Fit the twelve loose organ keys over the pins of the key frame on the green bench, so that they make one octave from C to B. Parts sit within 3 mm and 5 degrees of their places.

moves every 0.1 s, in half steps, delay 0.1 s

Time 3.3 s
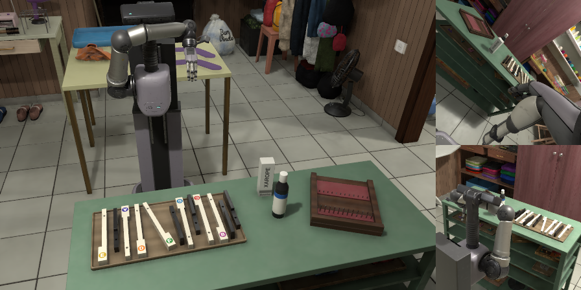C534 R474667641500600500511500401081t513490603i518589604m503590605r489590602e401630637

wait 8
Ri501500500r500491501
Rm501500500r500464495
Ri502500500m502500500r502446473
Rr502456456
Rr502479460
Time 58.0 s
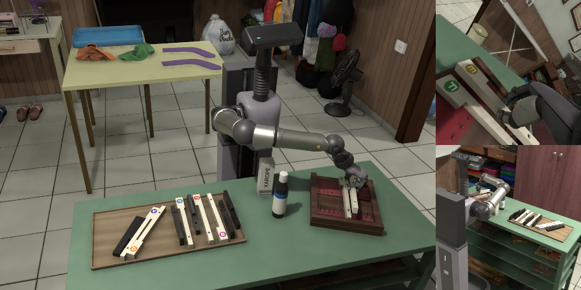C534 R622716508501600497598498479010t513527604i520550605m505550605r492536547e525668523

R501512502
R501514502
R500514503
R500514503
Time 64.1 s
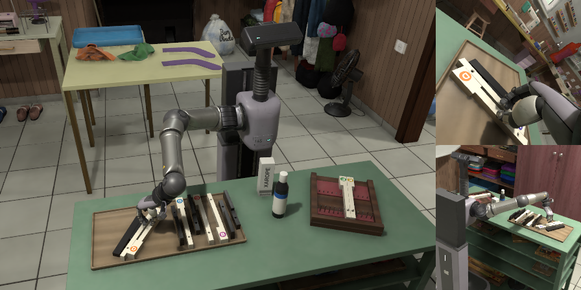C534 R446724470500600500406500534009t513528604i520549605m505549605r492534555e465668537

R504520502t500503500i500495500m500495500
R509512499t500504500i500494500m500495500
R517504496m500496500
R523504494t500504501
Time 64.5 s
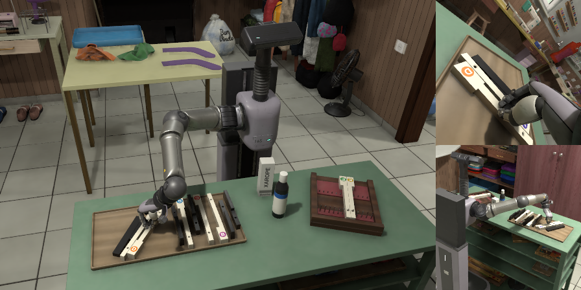C534 R447727470500600500406500534000t513532604i520543606m505543605r492534555e465668536

R524504493t500504501
R518498495t500505500
R512492496t500504498i499498499m500498499
R505474497t500505498r500500499
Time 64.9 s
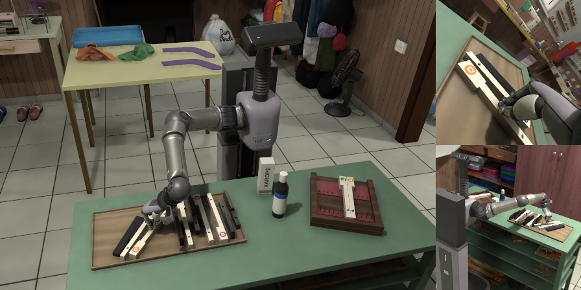C534 R450727469500600500406500534000t513535605i520542606m505542605r492534555e467668535

R502456496t501509496i498495498m500496498r500500498
R498456494t502516493i498492497m499493496r500500497e506494498
R497468492
Rr500500498
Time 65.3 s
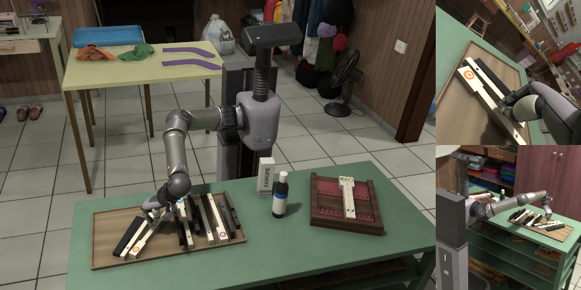C534 R450721468500600500406500534000t513537603i521541605m504540604r492534553e468667535

Ri497493497r500500498
Rr500500498
R501496502t501505498i498497498m501498499r500500498
Rt500501500i499499499m501500500r500500498
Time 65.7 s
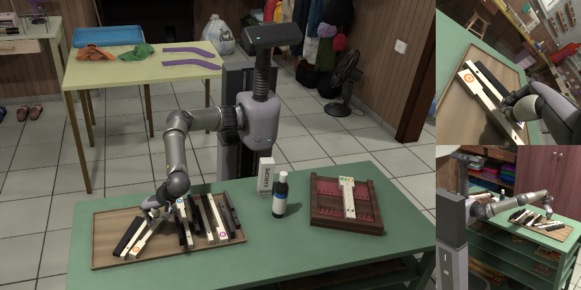C534 R450720467500600500406500534000t513538603i520541605m504540604r492534551e468667535

Ri500499499r500501498
R502500506500504500500t500500499i500499500m500501500r500501499
R504506512498508501500t500495500i501505501m500506501r500500502
R505514518500510503500t499489500i501511501m500512501r500499505
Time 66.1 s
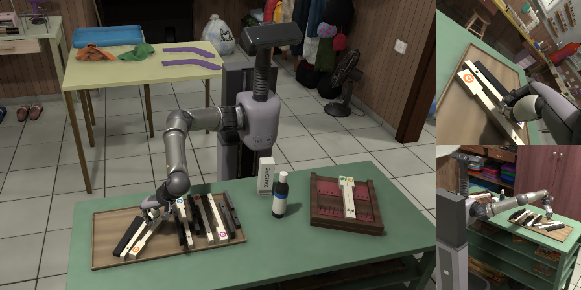C534 R450721468500600500407500536000t513535604i520543606m505542605r492535549e468667535

R504524519500512503500t499488501i500512500m500513501r500499506
R504532517500510500500t500491501
R502538510500506500500
R502534506m501501500
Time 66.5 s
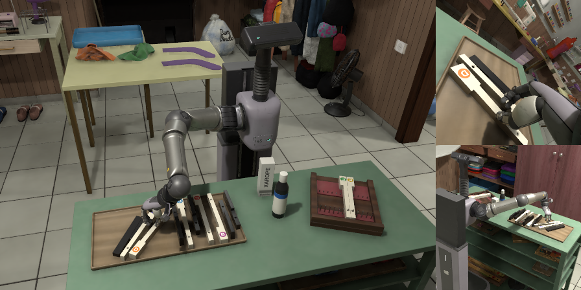C534 R450725470500600500409500541018t512524605i520555606m505555606r492534555e467668535

R502526503
R501518502
hold
hold
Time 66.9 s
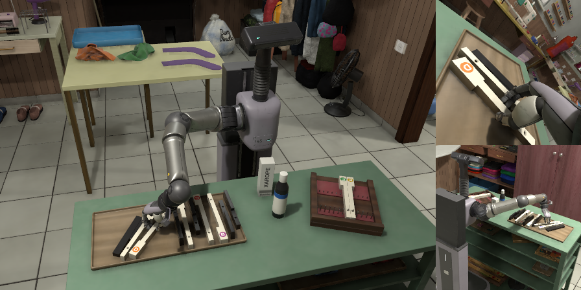C534 R450729470499600500409499541019t513523605i520555606m506554606r492534555e467669535

hold
Rm499501500
hold
Rt500506500i499494500m500495500
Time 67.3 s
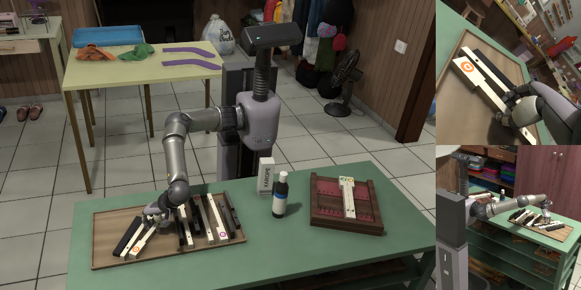C534 R450729470499600500409499541019t513523605i520555606m505555605r492534555e467669535

hold
Rt500506500i500493500m500494500
Rt500502499i500498499m500499499
Rt501508497i499496498m500497498
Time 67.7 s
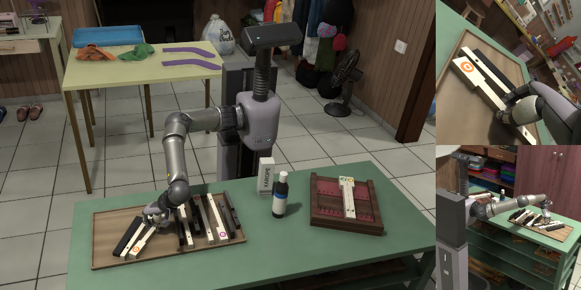C534 R450729470499600500409499541012t512526605i520551606m505551606r492534555e467669535

Rt501514495i499494497m500494497r500500498
R501496502t502518494i498492497m499492497
R502486503t502516495r500500497
R502472503
R502450503i499491497r500500498
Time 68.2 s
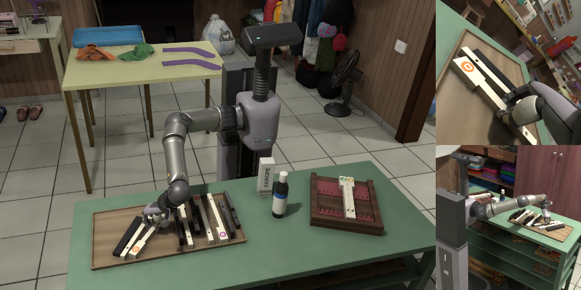C534 R450729470500600500409499541010t513528604i519551605m505550605r492534553e467668535

R503432500r500500498e501482509
R503426500
R501432502t501516494r500500498
R501452502
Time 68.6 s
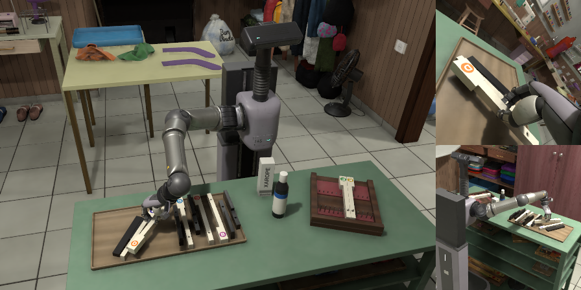C534 R450719470499600500409499541010t513528604i520550605m505550605r492534551e467665536

Rr500500498
hold
hold
Rr500501499
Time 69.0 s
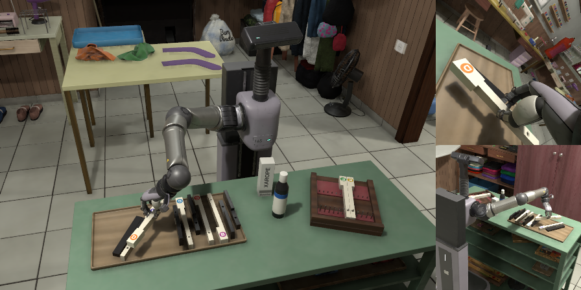C534 R450715470500600500409499541010t513528604i520550605m505550605r492534549e468664536

hold
R509492503
R521486502500498500500
R546480500500492500500r500501499e516478501
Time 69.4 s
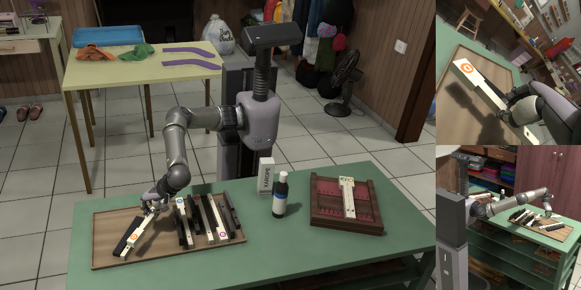C534 R451714470500600500409500541010t513528604i520550605m505550605r492535548e468664536

R578476497500482500500e524468503
R611474495498468501500e527462503
R637472494498454501500e529462504
R656474493500440500500e534462503
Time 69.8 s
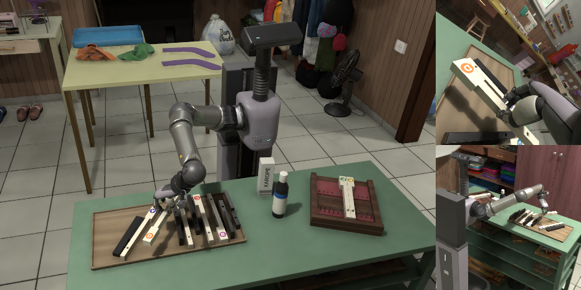C534 R466711469499600500404499527010t513528604i520550605m505550605r492536547e472658537

R665474492500428500500e537464501
R670476492500420500500e540466499
R670476492498416501500e542470497
R670476492498414501500e544474496
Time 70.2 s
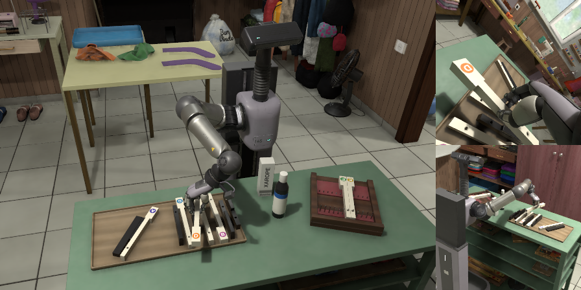C534 R493707468499600499401499485010t513528604i520550605m505550605r492536547e479653537

R669476494500410500500e544476496
R670476496499408498500e543480495
R671478500499406498500e541484493
R670480503499402498500e540490491
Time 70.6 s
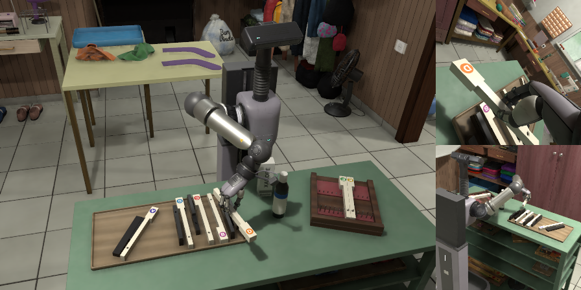C534 R520703467499600499421499439010t512528604i520550605m505550605r492536547e486649536

R671482508499400498500e538494491
R671484515499396498500e535498490
R670486523497394500500e532504487
R668490532497392500500e532510483
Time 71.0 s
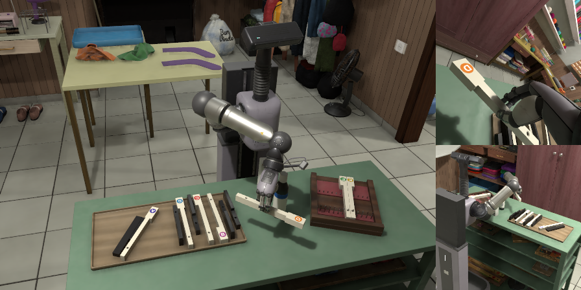C534 R547701468500600498467499406010t512528604i520550605m505550605r492536547e492649534

R667494540499392498500e532516480
R664500547499394498500e536520475
R663506555500396497500e541528471
R658512563500396497500e549534468
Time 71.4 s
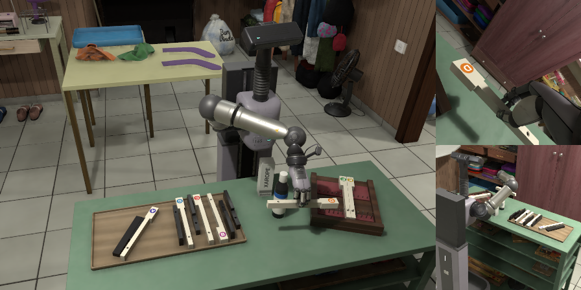C534 R574701475501600499525499403010t512528604i520550605m505550605r492536547e498651531

R655518568500398497500e555542467
R652522572500402497500e565548467
R650526576499404496500e576556466
R647530578500410497500e588560473
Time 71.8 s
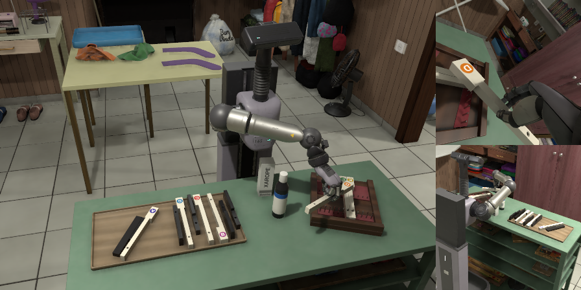C534 R598705487502600500573499431010t512528604i520550605m505550605r492536547e509658525

R645534579500416497500t500515494e598566480
R636538576500428497500e602564490
R622538571500442497500e598558500
R597536559500458497500
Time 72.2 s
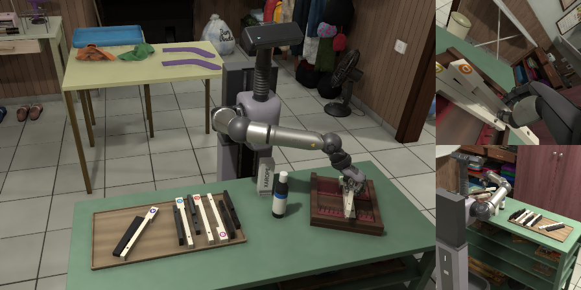C534 R621711499502600502595498468010t511528604i520550605m505550605r492536547e525668523

R570530544499474498500
R541522527
R520510515
R507504507
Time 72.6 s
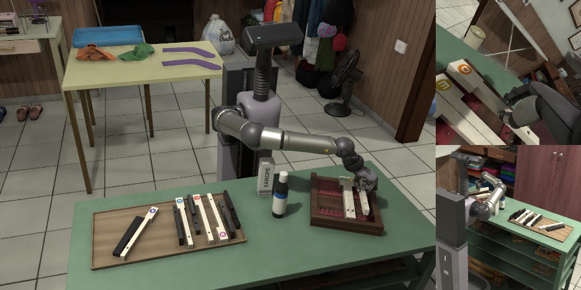C534 R630715504503600502598498479010t511528604i520550605m505550605r492536547e533672525

hold
R501500502502500499500t502516495m500493496
hold
R498498501
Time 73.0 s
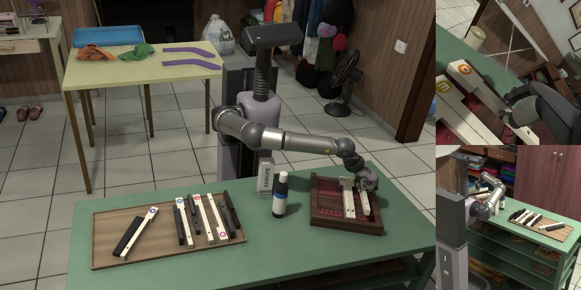C534 R630715505503600502598497479010t511528604i520550605m505550605r492536547e534673525

hold
R498500501502504499500
R498502501500508497500
R498506501500508497500
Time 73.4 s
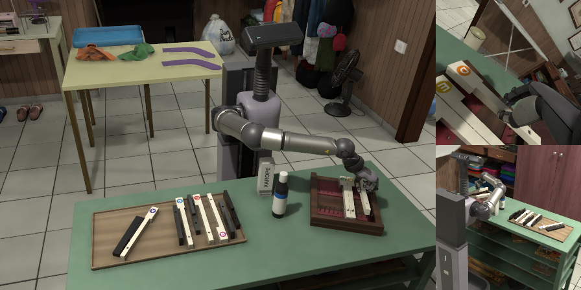C534 R630716504504600503597497477010t511528604i520550605m505550605r492536547e533672524

R498510501
R498512501
R500514503
R500514503
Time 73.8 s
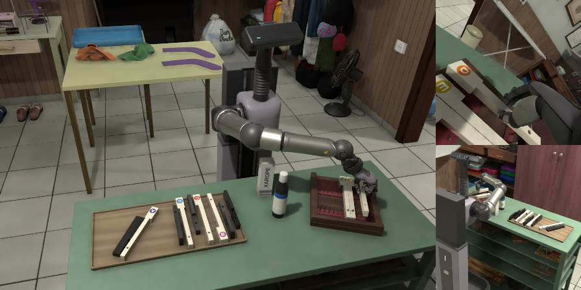C534 R630718504505600503597496475010t511528604i520550605m505550605r492536547e532673524

R500512503
R500512503
R498512501t503516494m500493497
R498514501502498499500
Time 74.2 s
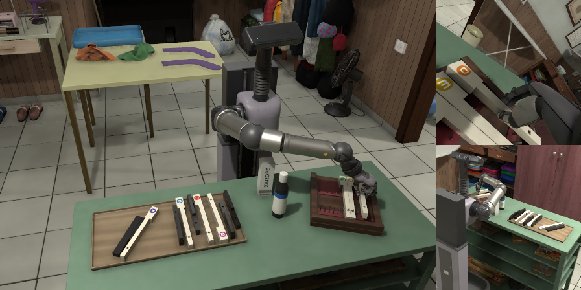C534 R630720504505600503597496475010t512528604i520550605m505550605r492536547e532673524

R498514501
R498514501503496500500
R498512501
R498512501503498500500
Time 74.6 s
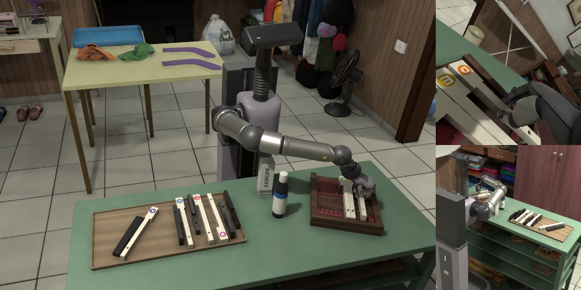C534 R629723504505600504597497477010t512528604i520550605m505550605r492536547e532675523

R500510503
R500508503502500499500
R500504503502500499500
hold
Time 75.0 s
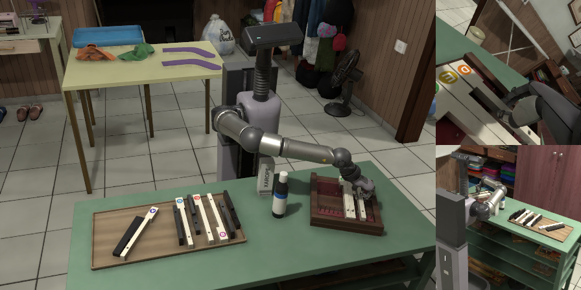C534 R629724504505600505597496477010t512528604i520550605m505550605r492536547e532676523

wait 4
R498498501
hold
hold
hold
R498500501t502510497i499494498m500496498
Rt500502500i500499500m500499500
R500484503t500499500i500501500m500501500e497502500
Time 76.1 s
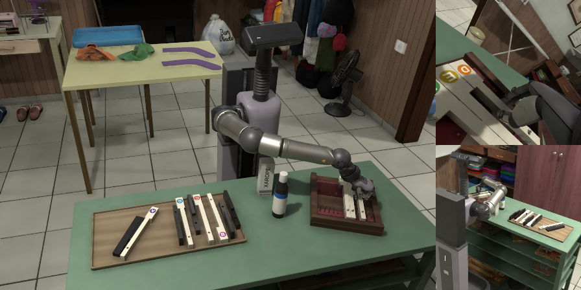C534 R629725504505600505597496477010t512527604i520550605m505551605r492536547e532676523

R496466501t500498500i500502500m500502500
R483440493500504500500t500498500i500503500m500503500
R459426480500510500500
R424426461500524500500t500499500i500502500m500501500r500500501
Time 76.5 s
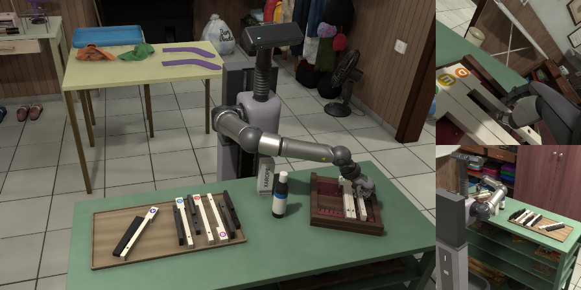C534 R628719503505600505597496476016t512525604i520553606m506553605r492536547e529673523

R391436442498540501500r500499504e404444496
R368446429498558501500i500501500e390440503
R359454423498570501500m500501500r500499505e390438513
R354458424500580503500r500499505e398438525
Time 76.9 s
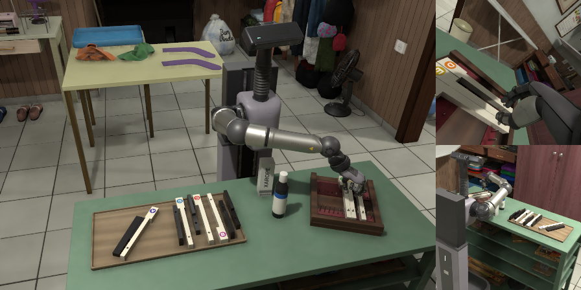C534 R611709494506600503589497454017t512525604i520554606m506554605r492535550e513664523

R351462423500586503500e410442531
R348466425500590503500e419448534
R346470429500592503500t501499500r500500501e428456536
R343476436500594503500e436464535
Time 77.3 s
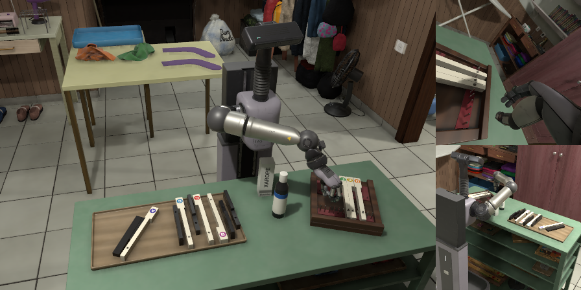C534 R587703481505600501558497419018t512525604i520555606m506555605r492534555e499655528

R341480443500596503500e444470534
R336488451500596503500e447476532
R333494460502596503500e448480531
R331502474502594503500e449488528
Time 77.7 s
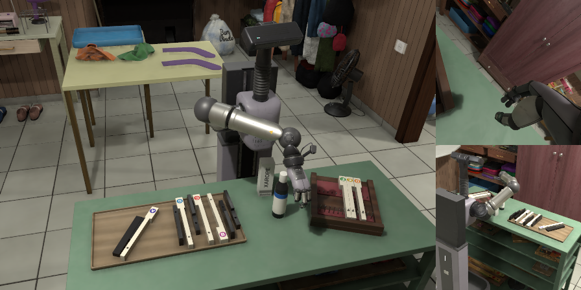C534 R561701471504600498509498400019t513524604i520555606m506555605r492534555e489651533

R329510482502592503500e449494528
R328518495502590503500e445500526
R329522502502588503500e445506526
R330526508502584503500e442510526
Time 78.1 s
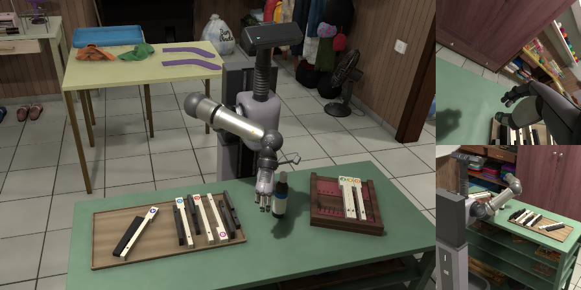C534 R533702468503600498459499409019t513524604i520555606m506555605r492534555e480651538

R332532515502582503500e441518524
R333536519502578503500
R333538523502574503500
R335540525504570502500
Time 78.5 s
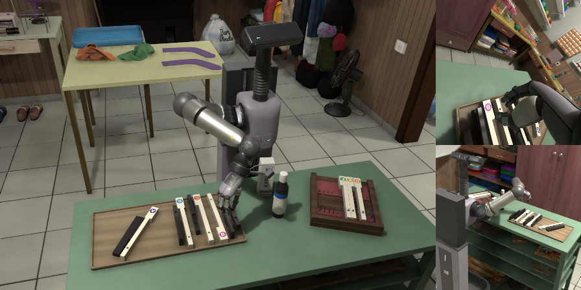C534 R505708470501600498423500436019t513524604i520555606m506555605r492534555e470654542

R340542526503564500500e439538528
R353542524503552500500e441542527
R372542523501540502500e447542525
R405536517501526502500e459534521
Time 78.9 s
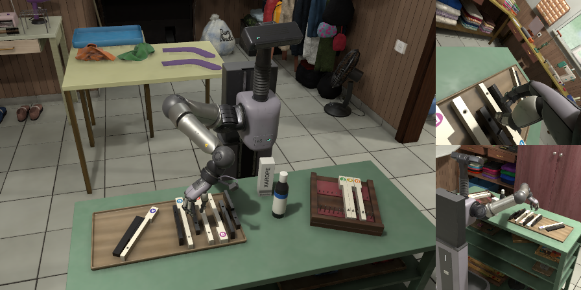C534 R480714473501600500406501465019t513524604i520555606m506555605r492534555e461660546

R436528513501516502500
R467518508
hold
R497502502
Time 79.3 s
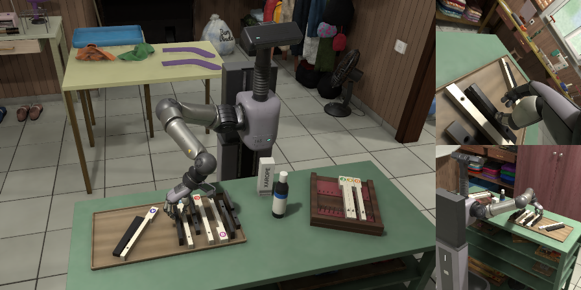C534 R469719475500600500403500474019t513524604i520555606m506555605r492534555e457663548

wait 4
R503498500
R504498499
hold
R503498500
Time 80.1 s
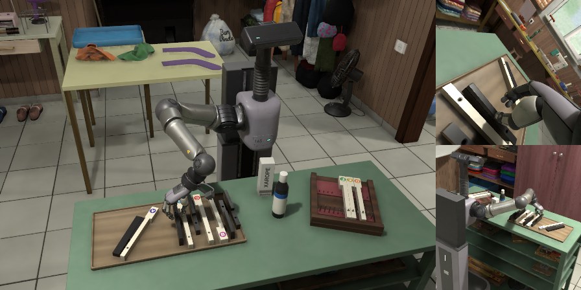C534 R469719475500600500403500474019t513524604i520555606m506555605r492534555e457663548

hold
hold
R502510503500504500500
R505520504498506501500
R505532504498506501500
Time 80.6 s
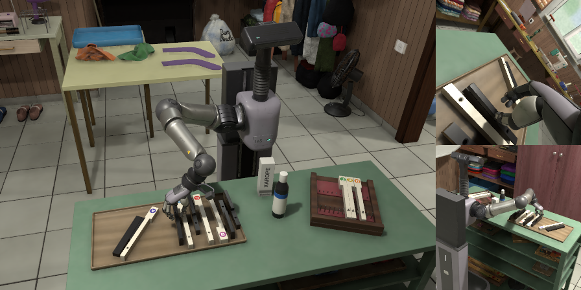C534 R469721475500600500403500476019t513524604i520555606m506555605r492534555e458663548

R504534502
R501528502
R501522502500502500500
hold
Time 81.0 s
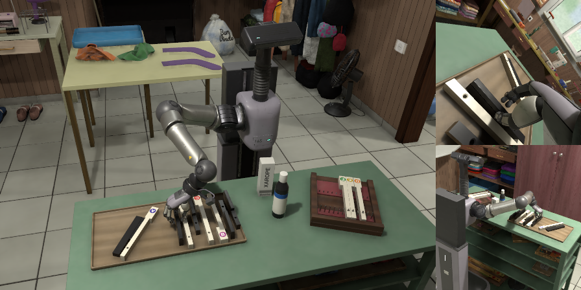C534 R469726475500600500403500477019t513524604i520555606m506555605r492534555e458664546

hold
hold
hold
Rt500504500i500495500m500496500
Rt500505500i500494500m500495500
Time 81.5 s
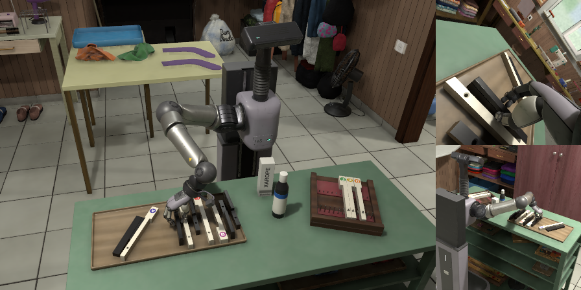C534 R469726475500600500402500478017t513524604i520554606m506554605r492534555e458664546

Ri500494500m500495500
Rt500504500i500493500m500495500
Rt500499500i500498499m500495500
Rt500503499i499497499m500499499
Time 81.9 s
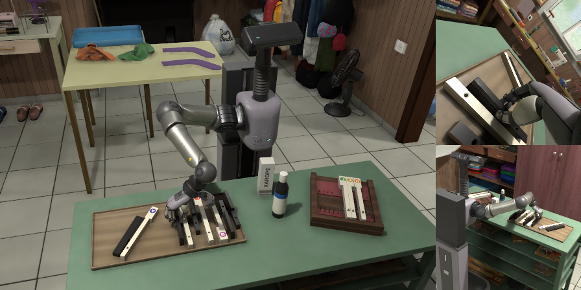C534 R469726475500600500402500478010t513526605i521548606m506549606r492534555e458664546

Rt501510497i498495498m499498498r500500499
Rt502517494i498493497m499496497r500500497
R503496500t502518494i498492497m499494497
R503488500
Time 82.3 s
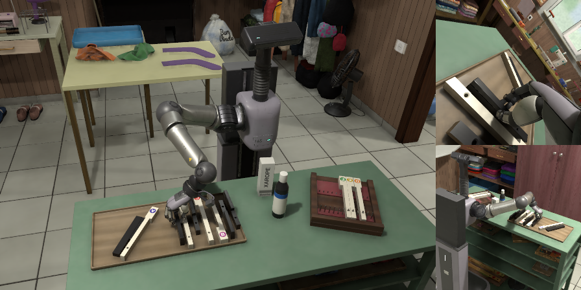C534 R469726475500600500402500478008t513528604i520548606m505549605r492534553e458664546

R503472500t502515495i499491497m500493497r500500498
R501450502r500500498
R501432502r500500498e498488511
R501426502
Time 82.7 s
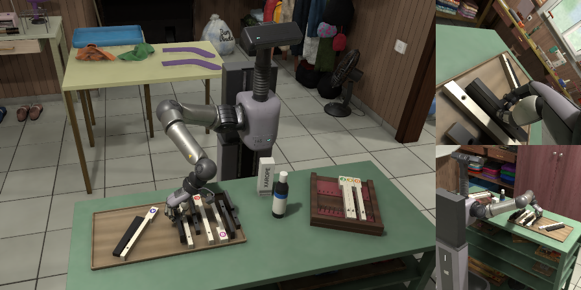C534 R469720475500600500402500478008t513528604i521548606m505549605r492534551e458662547

R501434502r500500498
R501454502
hold
Rr500501498
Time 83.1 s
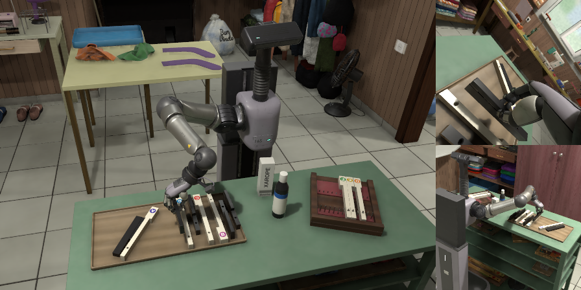C534 R469712475500600500402500478008t513528604i521548606m505549605r492534549e458661548

hold
hold
R514490500500498500500
R530482498500496500500r500501500
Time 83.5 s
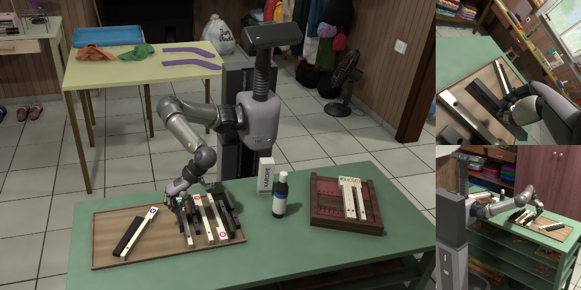C534 R470712475500600500403500478008t513528604i521548606m505549605r492535547e459660548

R564476494500488500500
R595474490500476500500
R627474487497460500500e544472476
R648476485497448500500e549474473
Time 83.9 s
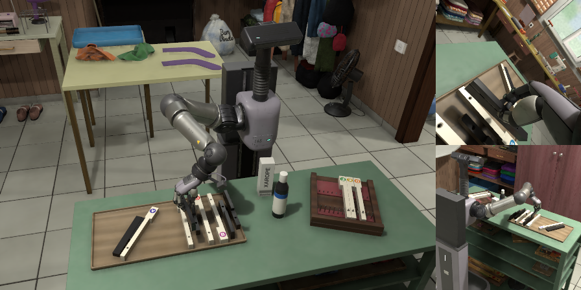C534 R482708474500600500406499467008t513528604i521548606m505549605r492536547e464656546

R661478483497436500500e552476473
R667478481497426500500e554476472
R670480482498420497500e555480474
R671480483498416497500e553484475
